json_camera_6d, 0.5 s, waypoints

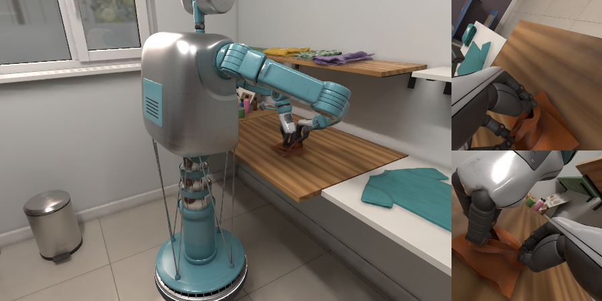R 339 -48 1300, -13 77 62, -34 -63 70, 0, tips 17 42 122, 21 55 124, 5 52 123. L 265 -31 1258, 3 77 63, -35 -58 73, 0, tips 12 -49 122, 22 -47 124, 4 -49 126. Base. Camera 1328, -2 -91 -41
{"right": {"position": [0.339, -0.048, 1.300], "rotation": [-0.931, 0.120, -0.346, -0.341, -0.626, 0.701], "gripper": 0.000, "thumb": [0.017, 0.042, 0.122], "index": [0.021, 0.055, 0.124], "middle": [0.005, 0.052, 0.123]}, "left": {"position": [0.265, -0.031, 1.258], "rotation": [-0.936, 0.244, -0.253, -0.351, -0.584, 0.732], "gripper": 0.000, "thumb": [0.012, -0.049, 0.122], "index": [0.022, -0.047, 0.124], "middle": [0.004, -0.049, 0.126]}, "base": [0.000, 0.000, 0.000]}

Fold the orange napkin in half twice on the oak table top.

{"right": {"position": [0.334, -0.067, 1.308], "rotation": [-0.940, 0.115, -0.321, -0.322, -0.611, 0.723], "gripper": 0.000, "thumb": [0.020, 0.073, 0.105], "index": [0.020, 0.033, 0.114], "middle": [0.005, 0.044, 0.119]}, "left": {"position": [0.256, -0.052, 1.270], "rotation": [-0.943, 0.244, -0.225, -0.326, -0.561, 0.761], "gripper": 0.000, "thumb": [0.021, -0.079, 0.103], "index": [0.018, -0.024, 0.112], "middle": [0.005, -0.034, 0.117]}, "base": [0.000, 0.000, 0.000]}
